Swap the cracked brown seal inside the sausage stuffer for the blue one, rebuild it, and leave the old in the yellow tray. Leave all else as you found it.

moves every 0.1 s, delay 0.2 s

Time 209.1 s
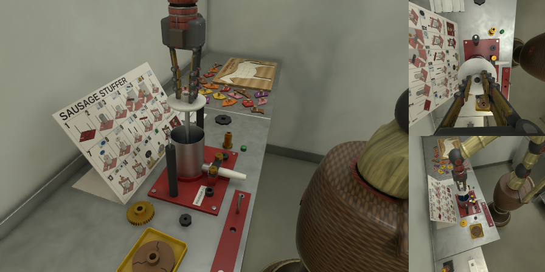C536 R489570396500600500595500469027e582460368

hold
R502498500
hold
hold
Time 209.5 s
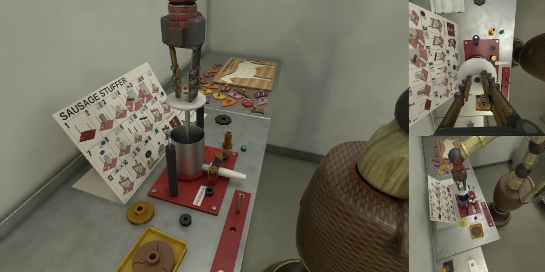C536 R489570396500600500595500469027e582460368

R501498499
R501498498
R501499497
R501501499
R501503500
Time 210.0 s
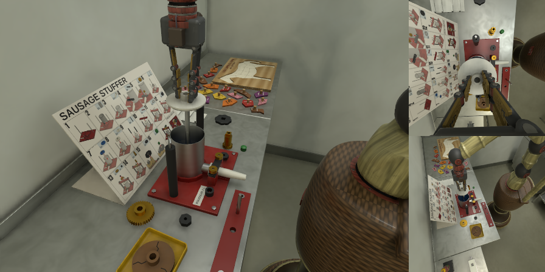C536 R489570395500600500595500469027e582460368

R502505500
R502498500
hold
hold
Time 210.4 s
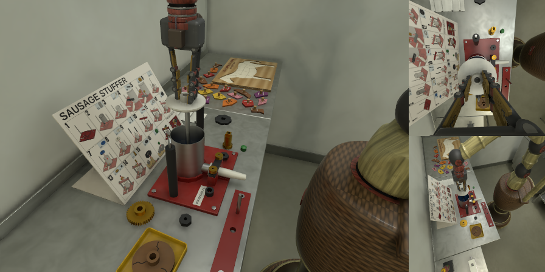C536 R489570395500600500595500469027e582461368

hold
hold
hold
R502497500
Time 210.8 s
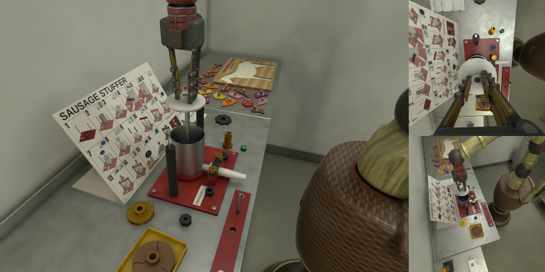C536 R489570395500600500595500469027e582460368

R502496500
hold
R501496501
R501497501
hold
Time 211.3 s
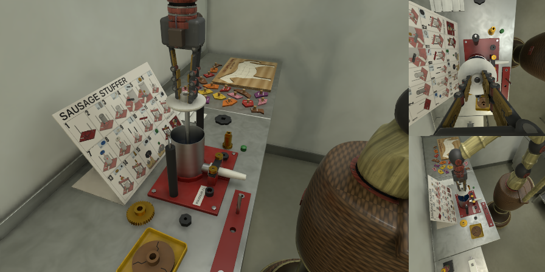C536 R489570395500600500595500469027e582460368

hold
R503498500
R504498501
R504500501
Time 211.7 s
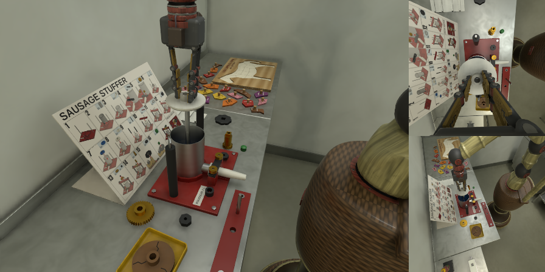C536 R489570395500600500595500469027e582460368

R502502501
R502504500
R501504500
R502504500
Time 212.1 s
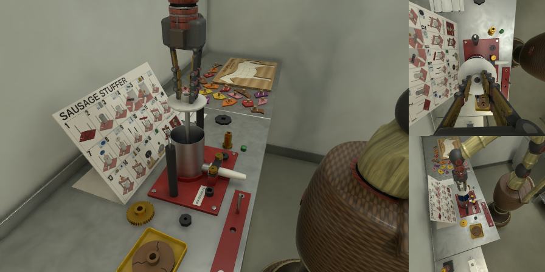C536 R489571396500600500595500469027e582460368

hold
hold
hold
hold
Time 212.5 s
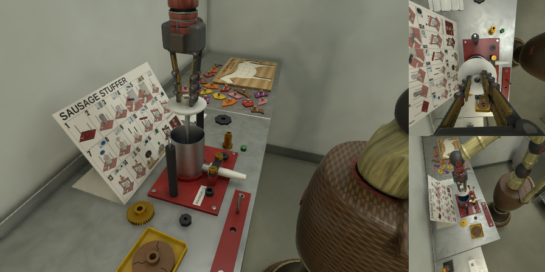C536 R490573396500600500595500469027e582461368

R501509501
R501520501
R501529501
R501530501500500501500
R502532500
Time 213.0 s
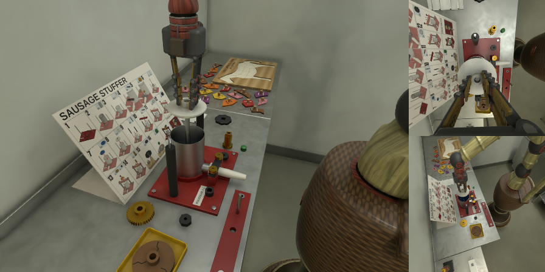C536 R489577396500600500595500469027e580462369

R502531500
R501525500
R501519501
R501513501
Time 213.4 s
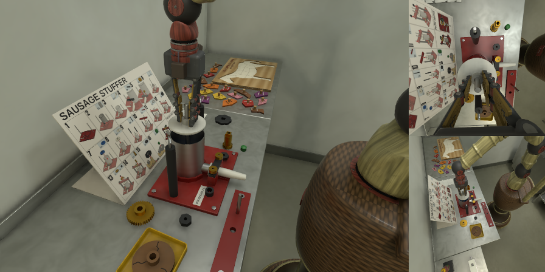C536 R489590396500600500595500469027e575465370

R502510500
hold
R501500501
R501500501
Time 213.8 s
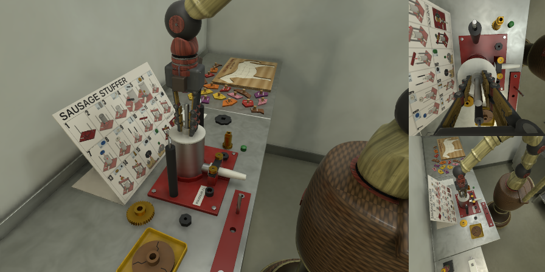C536 R489597396500600500595500469027e572468371

hold
hold
R501498500
hold
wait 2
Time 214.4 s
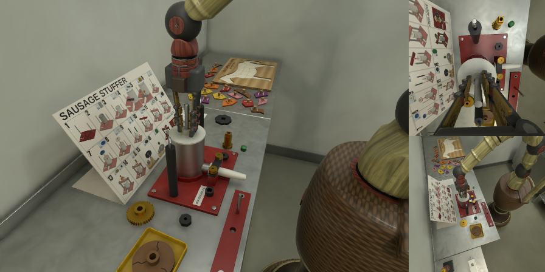C536 R489597396500600500595500469027e572468371

hold
hold
hold
hold
R502498500500500500540
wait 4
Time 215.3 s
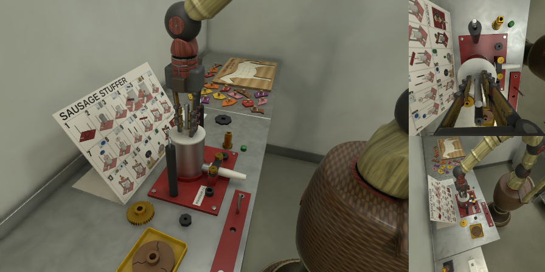C536 R489597396500600500595500469027e572468371

hold
hold
hold
hold
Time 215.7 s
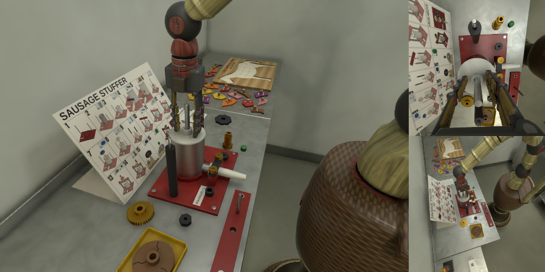C536 R489597396500600500595500469058e572468371

hold
R501496501
R501487501
R501475500
R502460498
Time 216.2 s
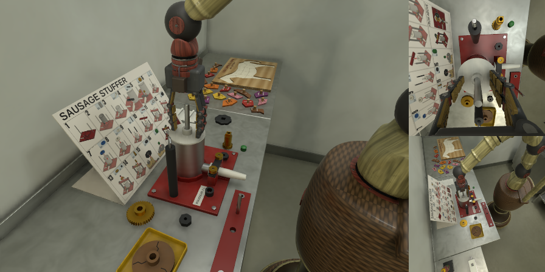C536 R489597396500600500595500469067e572468371

R505450495
R508446489
R512451481
R518465470
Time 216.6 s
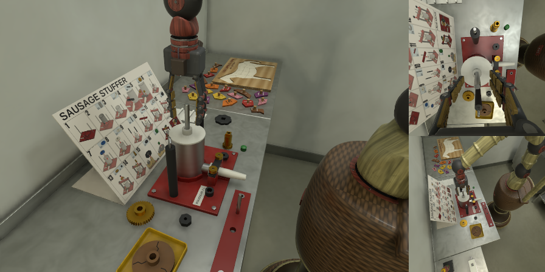C536 R490583395500600500595500469067e579463369

R523481461
R526499456
R526512455
R526522457
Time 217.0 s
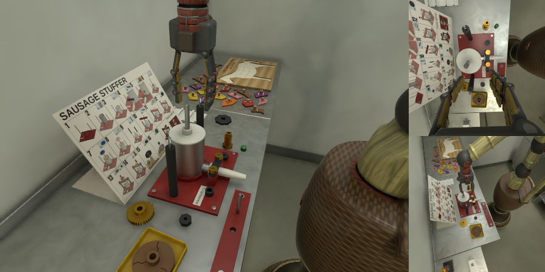C536 R497569381499600501595501469067e593457362

R525527459
R524531460
R524533461
R523534463
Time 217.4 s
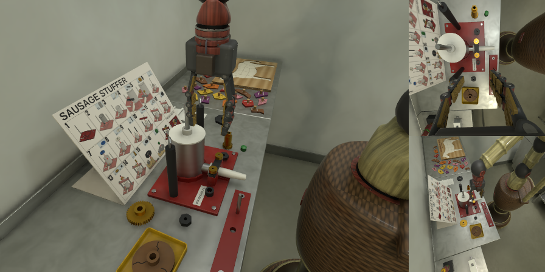C536 R507578364500600501595501469067e598457358

R522536464
R520540467
R518544472
R515547478
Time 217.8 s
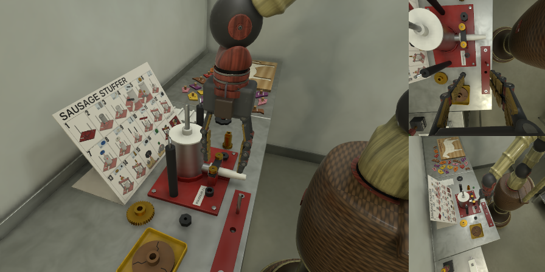C536 R514591351500600501595500469067e597458355

R512550483
R508551489
R506549493
R504539497
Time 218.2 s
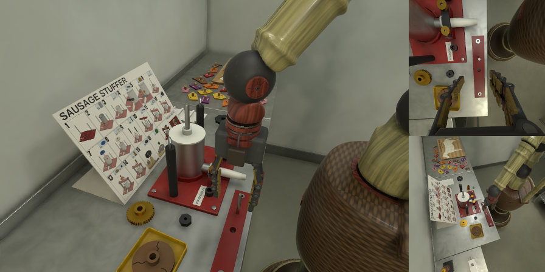C536 R520610341500600501595500469067e589463352

R503527500
R502513501
R502504501
hold
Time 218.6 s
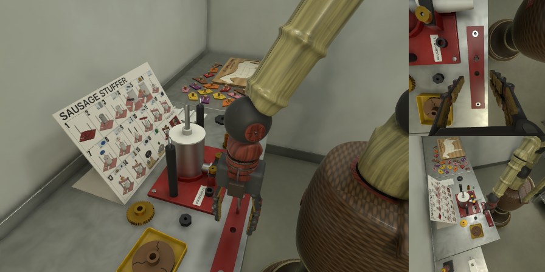C536 R521627339500600500595500469067e577471349

hold
hold
hold
hold
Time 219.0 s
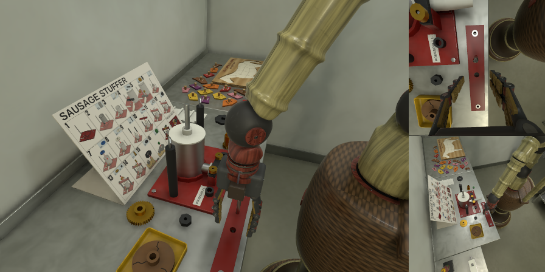C536 R521628339500600500595500469067e577471349

R500499500
hold
hold
hold
R502507500
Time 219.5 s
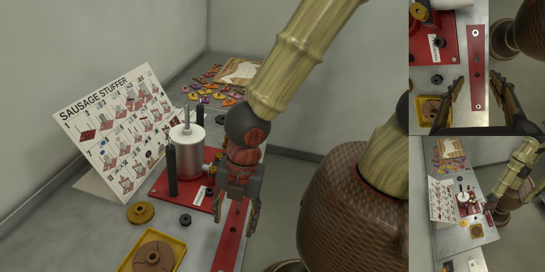C536 R520628339500600500595500469067e576471349

R502516500
R502521500
R501517500
R502510501
hold
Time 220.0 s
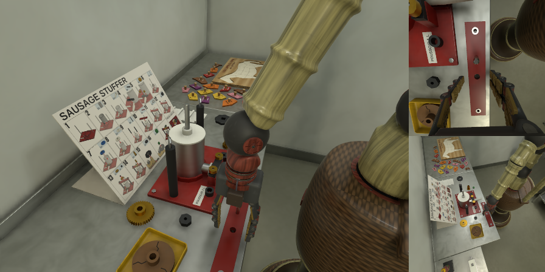C536 R520634339500600500595500469067e572474348

hold
R502498500500500501500
hold
hold
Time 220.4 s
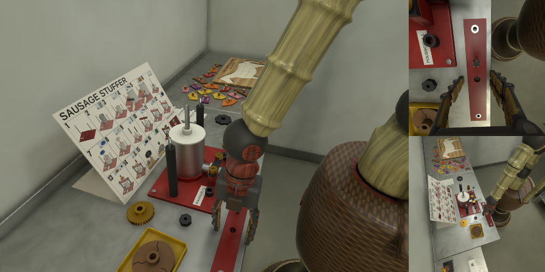C536 R521637339500600500595500469067e570475348

R501498500500500500469
hold
hold
hold
hold
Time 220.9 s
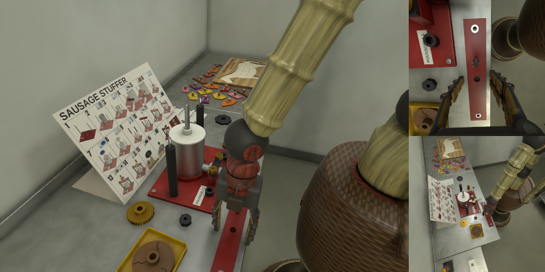C536 R521637339500600500595500469067e570475348

hold
hold
hold
hold
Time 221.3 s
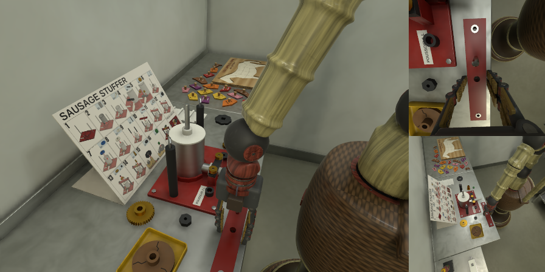C536 R521636339500600500595500469048e570475348

hold
hold
hold
R501492501
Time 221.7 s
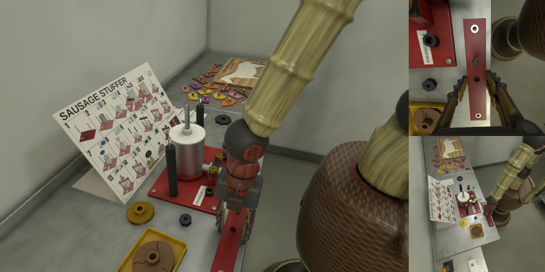C536 R521636339500600500595500469047e570475348

R501480501
R500466501
R500456502
R498454505
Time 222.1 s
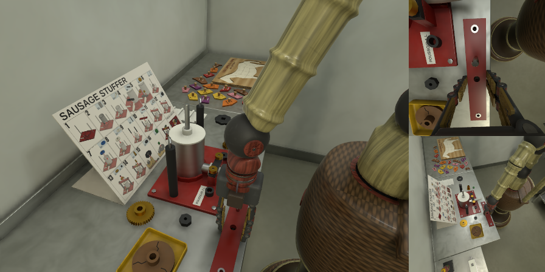C536 R521630339499600500595500469047e575472349

R496454508
R493456512
R491458515
R489461519
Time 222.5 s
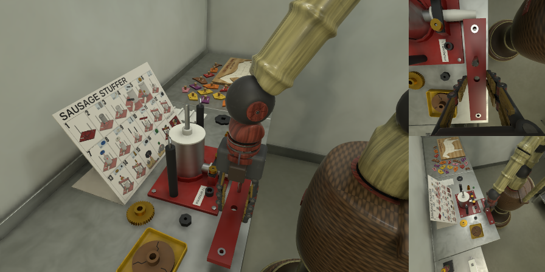C536 R519613342499600500595501469047e587464352

R488463523500499500500
R486466526
R485468528
R484469529
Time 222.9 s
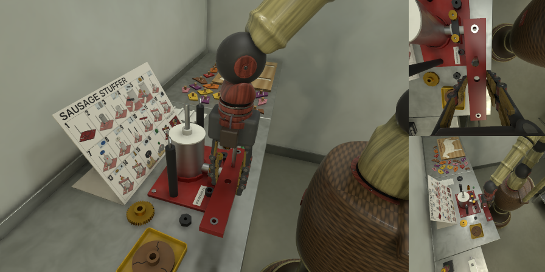C536 R514599351500600499595500470047e593460355

R484470530
R485470530
R485471530
R484470530
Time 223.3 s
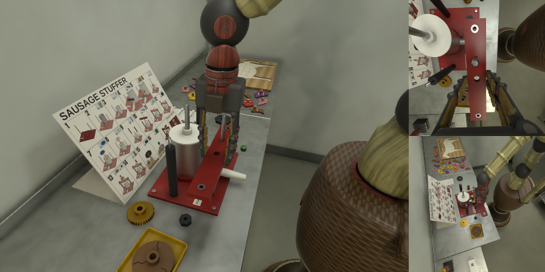C536 R508589361500600499595500470047e594459358

R484471530
R483471531
R484473531
R483473532
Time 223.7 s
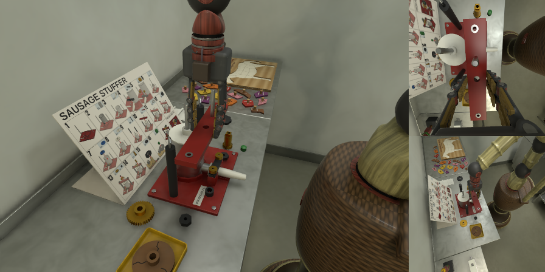C536 R501577375500600499595500470047e592458361

R484475532
R483479532
R484486532
R487497527
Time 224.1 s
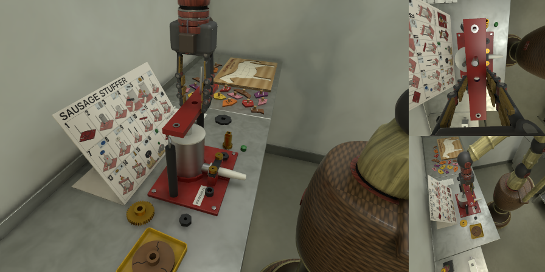C536 R493568388500600499595500470047e588458365

R493508516
R499512506
R502506501
hold
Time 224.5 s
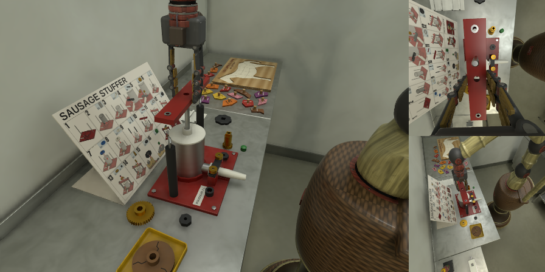C536 R489570395500600499595500470047e583460368

hold
hold
hold
R501498500
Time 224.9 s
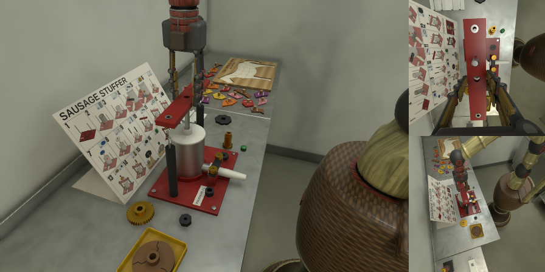C536 R490572395500600500595500470047e582460368

R501499499
R501500499
R501501499
R502502500
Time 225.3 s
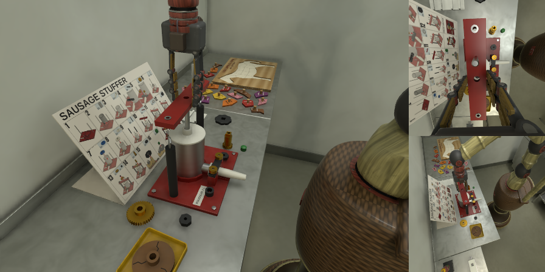C536 R489572395500600500595500470047e582460368

R502503500
R502503500
R502503500
R502503500
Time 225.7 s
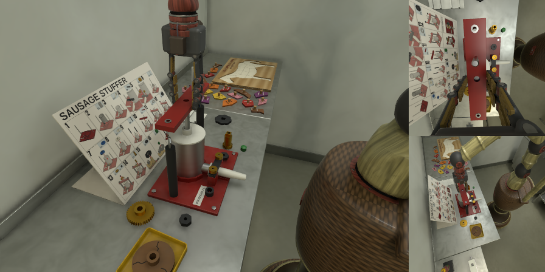C536 R489574395500600500595500470047e581461368

R501503500
R501503501
R502503501
R502502500
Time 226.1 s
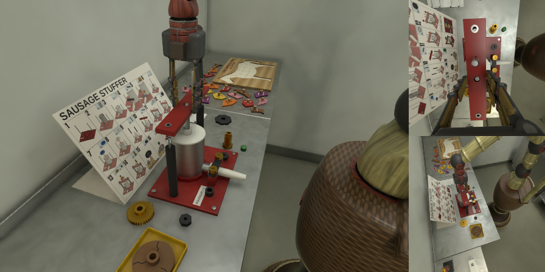C536 R489577395500600500595500470047e580461368

R502502500
R501502500
R501503500
R501503500
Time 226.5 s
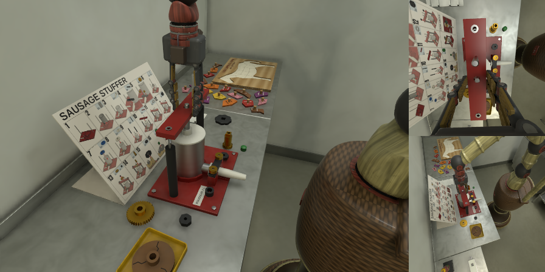C536 R489580395500600500595500470047e579462369

R502503501
R502503501
R502503500
R501503500
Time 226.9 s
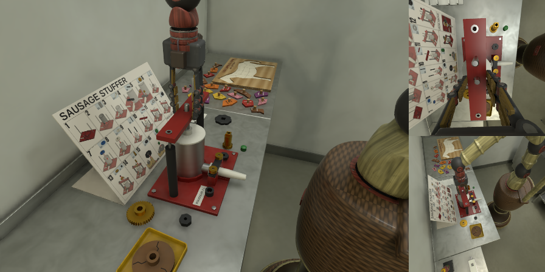C536 R489582395500600500595500470047e578463369

R501503500
R502502500
R502502500
R502503500
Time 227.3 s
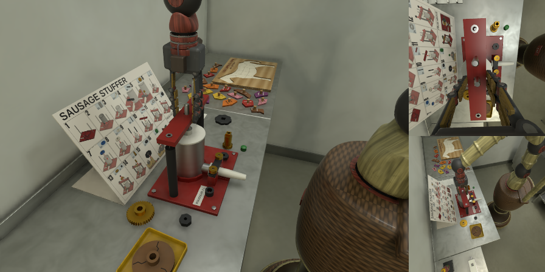C536 R489585395500600500595500470047e577463369

R502503500
hold
hold
hold
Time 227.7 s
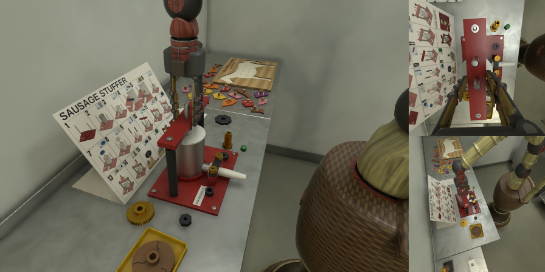C536 R489587395500600500595500470047e577464369

hold
hold
hold
R502496501
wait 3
R502498501
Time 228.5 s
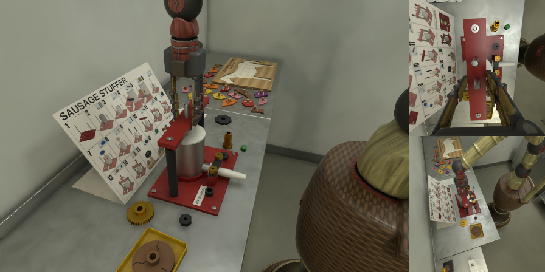C536 R489587395500600500595500470047e577464369

R502499501
R501500501
hold
R500498499
hold
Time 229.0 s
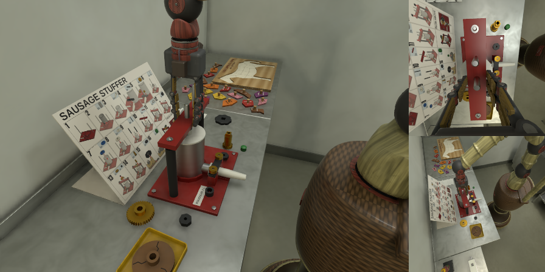C536 R489588395500600500595500470047e576464370

R501497499
R502497499
R503498499
hold
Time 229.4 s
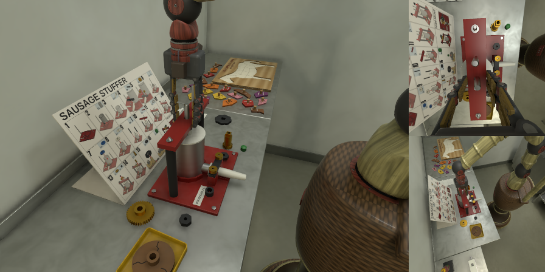C536 R489588395500600500595500470047e576464370

R503498500
R502498501
hold
R502498501
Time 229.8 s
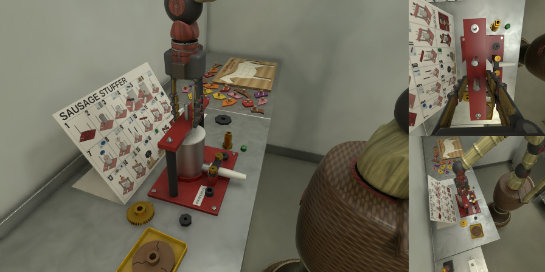C536 R489588395500600500595500470047e576464370

R501498501
hold
R501498500
hold
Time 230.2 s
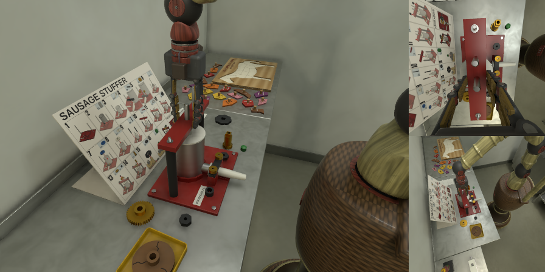C536 R489589395500600500595500470047e576464370

R502498500
R502498500
R502499500
R502500500
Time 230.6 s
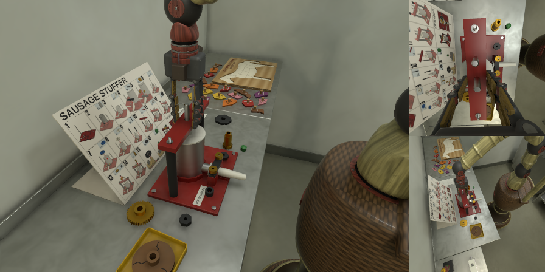C536 R489589395500600500595500470047e576465370

hold
hold
R501497500
hold
hold
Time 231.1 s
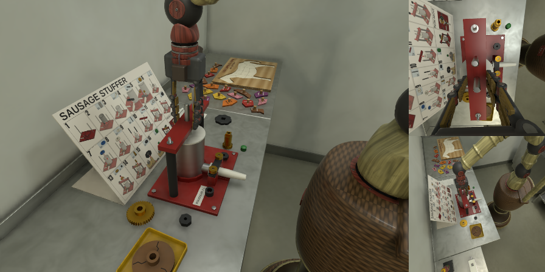C536 R489589395500600500595501470047e576465370

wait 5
R502497500500500500511
R502498500
hold
hold
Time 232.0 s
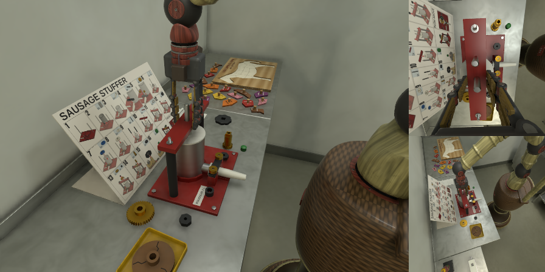C536 R489589395500600500595500470047e576465370

hold
hold
hold
hold
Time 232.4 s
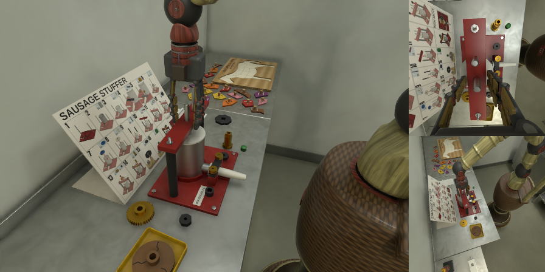C536 R489589395500600500595500470058e576465370

hold
R502491500
R502480500
R502464496
R502453488
